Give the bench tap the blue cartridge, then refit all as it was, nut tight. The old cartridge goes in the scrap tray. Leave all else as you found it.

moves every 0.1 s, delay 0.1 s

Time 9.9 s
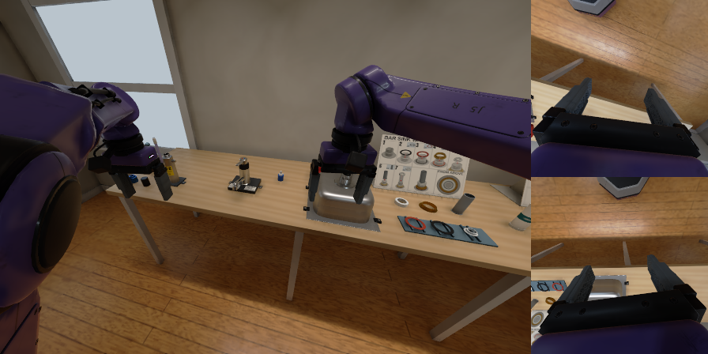C533 R542568326500600500400500508094e595527262 L426574337500600500400500509094e461516261 E505533

hold
R500497500 L500497500
R500491500e500491500 L500491500e500491500
R500482500e500482500 L500482500e500482500
R500473499e499474500 L500473500e500474500
R500468499e498472499 L500468499e499472499
R500469499e498472499 L500469499e499473499
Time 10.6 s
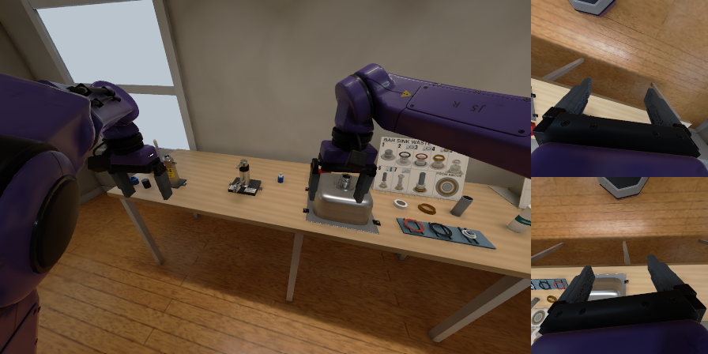C533 R542567326500600500400500508094e594527262 L426574337500600500400500509094e461516261 E505533

R500472500e499473500 L500472500e499473499
R500474500e500474500 L500474500e500474500
R500475501e501475501 L500475500e500474500
R500480500e502476501 L500480500e502475501
hold
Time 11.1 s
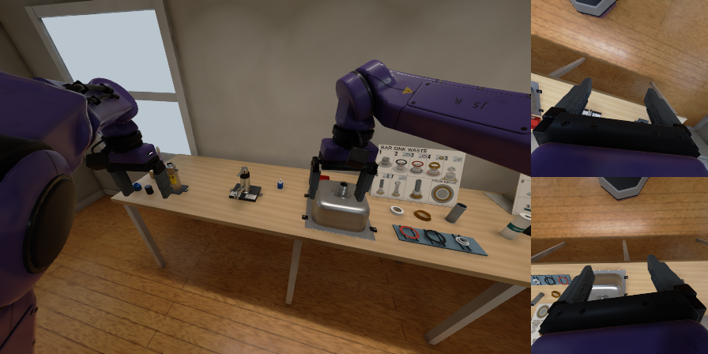C533 R542566326500600500400500508094e594526262 L426573337500600500400500509094e461515261 E505533

hold
hold
hold
hold
hold
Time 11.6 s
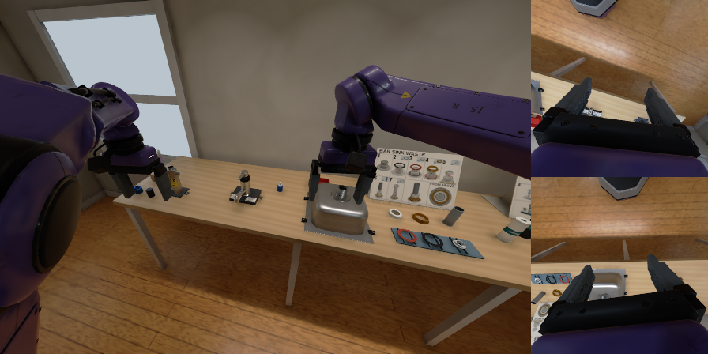C533 R542568326500600500400500508094e595527262 L426574337500600500400500509094e461516261 E505533

hold
Le492496497
Le484492494
hold
Le489495495
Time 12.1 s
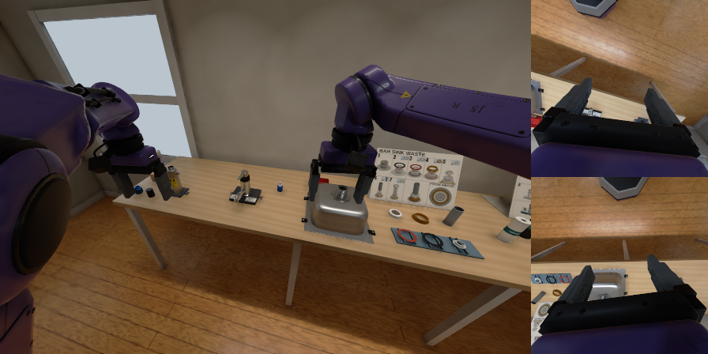C533 R542568326500600500400500508094e594527262 L426575337500600500400500509094e459515260 E505533

hold
hold
hold
hold
hold
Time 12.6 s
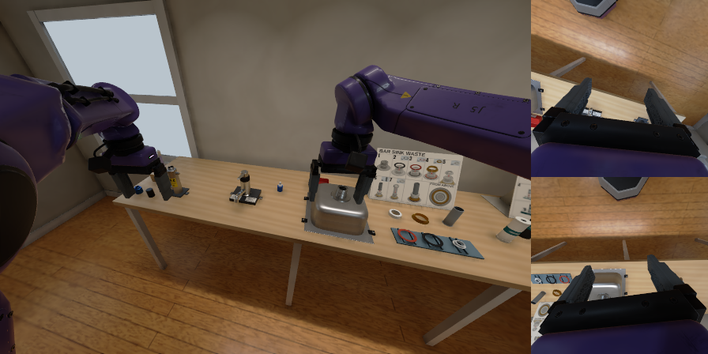C533 R542568326500600500400500508094e595527262 L426575337500600500400500509094e457514259 E505533

B502500502
B508500508
B518500518
B529501530
R498502505 L498502504 B540501541
B550502550
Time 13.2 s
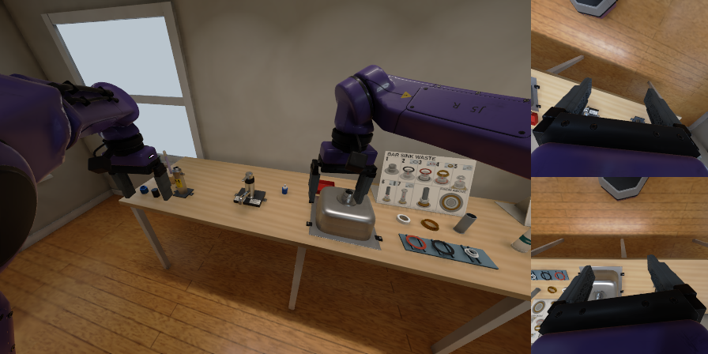C533 R542567327500600500400500508094e594527267 L426574337500600501400500509094e456514262 E505533

B558503558
L499501501 B565504566
Re501503503 B569504569
R498500501 B572505570
B573505572
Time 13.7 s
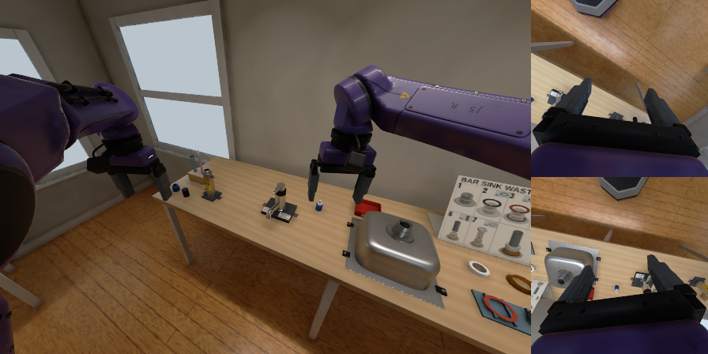C533 R542568326500600500400500508094e593528269 L426574337500600500400500509094e455514262 E505533

L498500500 B572505572
B569504568
B565504564
B559504558
L500499498 B551503551
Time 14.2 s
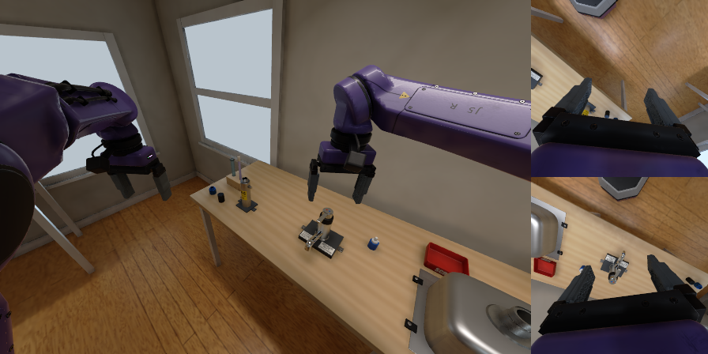C533 R542568326500600500400500508094e594528267 L425575337500600500400500509094e455514260 E505533

R500499498 L501499498 B541502540
B531501528
R502498496 L502498497 B520501519
hold
L502498498
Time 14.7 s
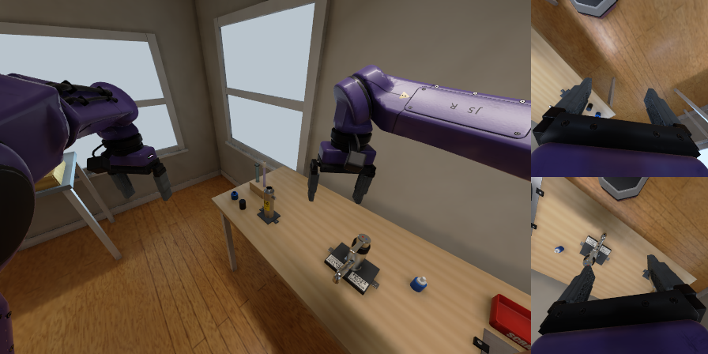C533 R542568326500600500400500508094e595528262 L426575337500600500400500509094e457514258 E505533

hold
hold
hold
R500501502
hold
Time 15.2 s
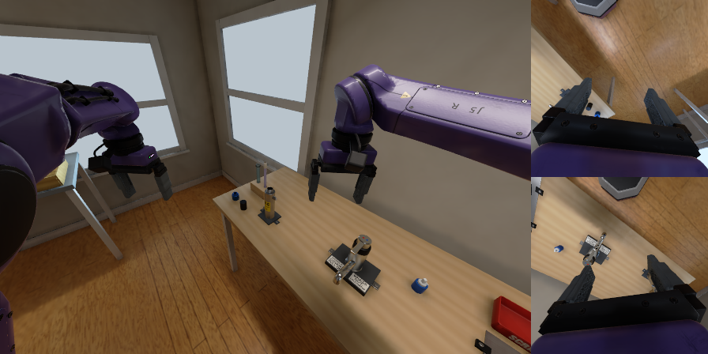C533 R542567326500600500400500508094e595528263 L426574337500600500400500509094e457514259 E505533

hold
hold
E492502
E470507
E437515
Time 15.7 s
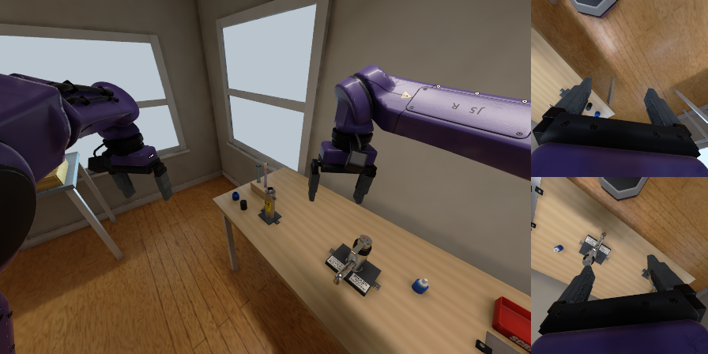C533 R541568327500600500400500507094e595528264 L425574336500600500400500508094e456514259 E504533

E402524
E375531
E361534
E365533
E384528
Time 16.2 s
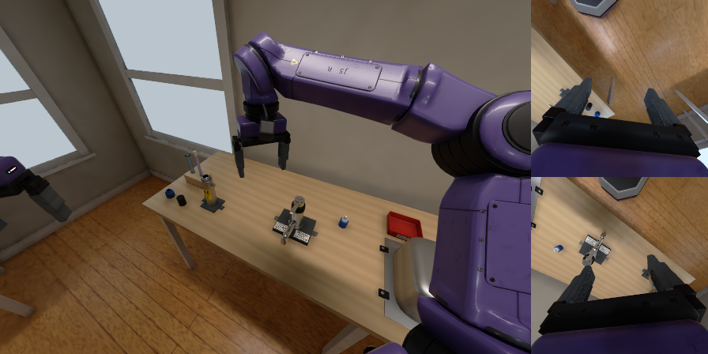C540 R484564333500600500410500456094e562524306 L379571283500600500410500456094e445511232 E474540

E418520
hold
hold
hold
hold
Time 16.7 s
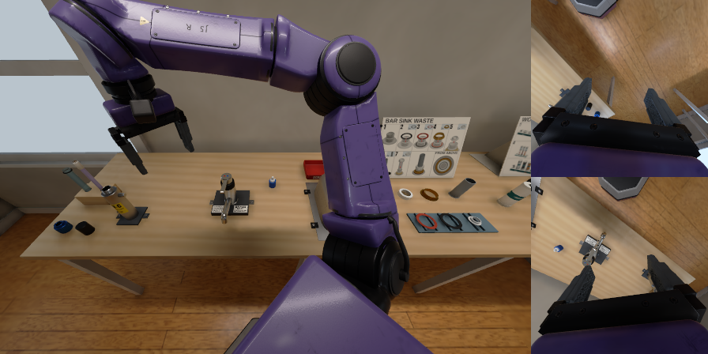C545 R448562321500600500431500428094e530522322 L366569238500600500430500428094e446508213 E454545

hold
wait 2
R502505505500506500464
R503511510500513500500
R505518517500527500500
R507522522500539500500
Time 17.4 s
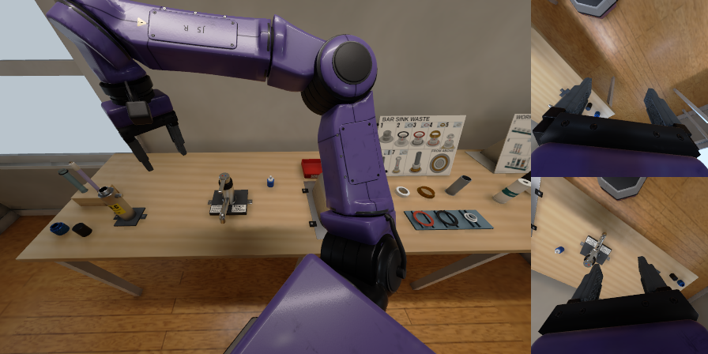C545 R448564323500600500425500434058e531523324 L366569237500600500431500428094e446508212 E454545

R508524524500549500500
R508525525500555500500
R508524524500557500500
R508525525500558500500
R508524524500558500500
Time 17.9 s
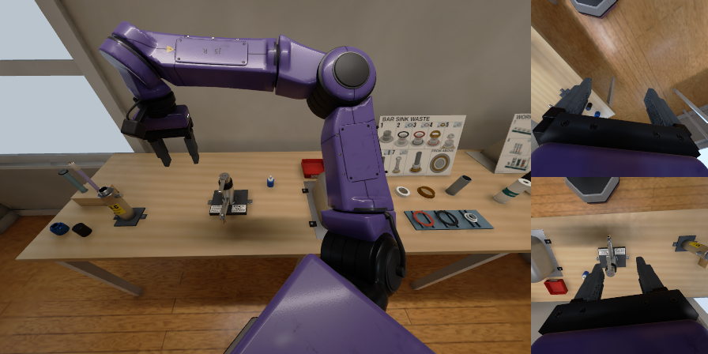C545 R451574333500600500400500501058e534528329 L366569237500600500431500428094e446508212 E454545

R508525525500559500500
R508525524500559500500
R507525525500559500500
R507524524501559500500
R507525524501559500500
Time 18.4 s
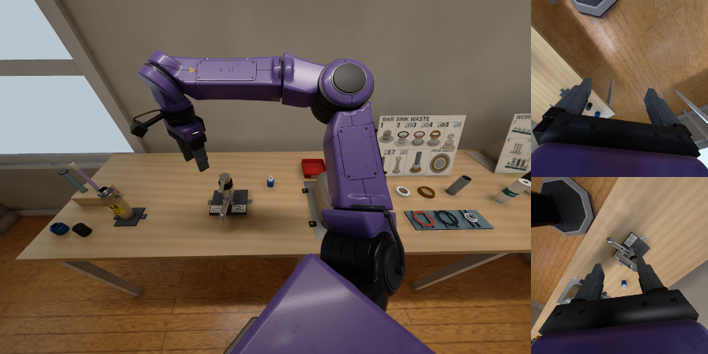C545 R454585344500600500436500577058e537533333 L366569237500600500431500428094e446508212 E454545

R508525524500558500500
R508525524500558500500
R508525525500558500500
R508525525500559500500
R508524524500559500500
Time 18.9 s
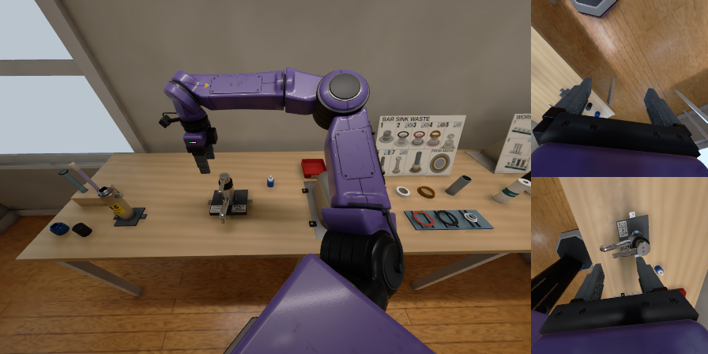C545 R457596354500600500516500599058e539538337 L366569237500600500431500428094e446508212 E454545

R508524524501559500500
R508525524501558500500
R507526524501558500500
R506527522500556500500
R506528519500552500500
